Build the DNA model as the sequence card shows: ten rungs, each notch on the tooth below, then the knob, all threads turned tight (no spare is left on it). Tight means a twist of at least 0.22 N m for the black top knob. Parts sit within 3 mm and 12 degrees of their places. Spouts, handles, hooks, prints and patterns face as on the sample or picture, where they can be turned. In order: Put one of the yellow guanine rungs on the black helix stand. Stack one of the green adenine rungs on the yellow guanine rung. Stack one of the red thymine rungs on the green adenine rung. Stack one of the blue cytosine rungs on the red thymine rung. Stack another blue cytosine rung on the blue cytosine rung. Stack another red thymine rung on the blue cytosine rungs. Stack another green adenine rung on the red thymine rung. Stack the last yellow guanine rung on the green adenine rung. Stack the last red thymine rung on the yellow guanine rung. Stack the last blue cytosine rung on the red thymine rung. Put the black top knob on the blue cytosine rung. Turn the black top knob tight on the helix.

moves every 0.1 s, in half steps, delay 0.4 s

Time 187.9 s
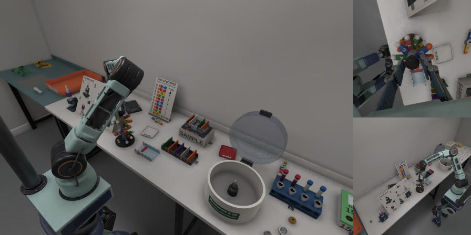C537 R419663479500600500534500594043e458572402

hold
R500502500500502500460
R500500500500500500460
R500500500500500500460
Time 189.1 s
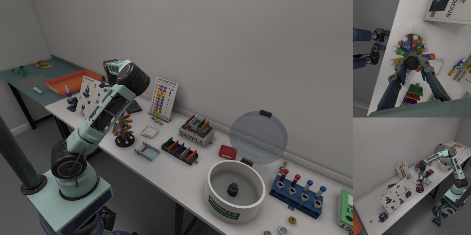C537 R419663479500600500502500600030e461576403

R499502496500594500500e467470492
R499502496500596500500
R500502498500596500500
R500504498500596498500e462472495
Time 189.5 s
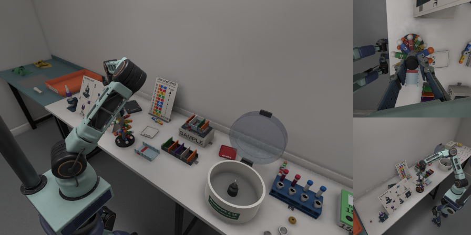C537 R419663479500600500549500587030e456571402

R500506498500596498500
R500506498500594500500
R502508498500594498500e466480498
R502510498500596498500
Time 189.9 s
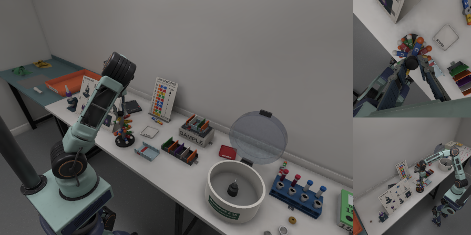C537 R419663479500600500594500534030e448565401

R502512498500596498500
R503514496500596498500
R505516497498596500500e473490503
R505518497498592500500e479494504
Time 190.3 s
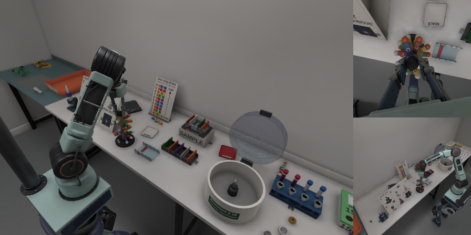C537 R418663479500600500594500466030e441560400

R505520497498572500500e483496505
R505522497498550500500e489498504
R505522495498542500500e493500505
R505522495498540500500
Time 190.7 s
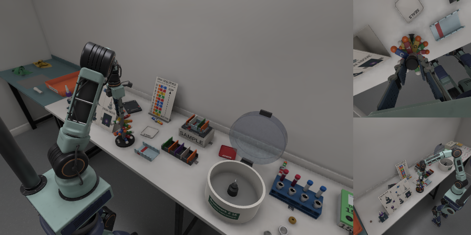C537 R418663479500600501545501411030e434557400

R505522495498538500500
R505522495498538500500
R507522495498538500500
R507522495498538500500
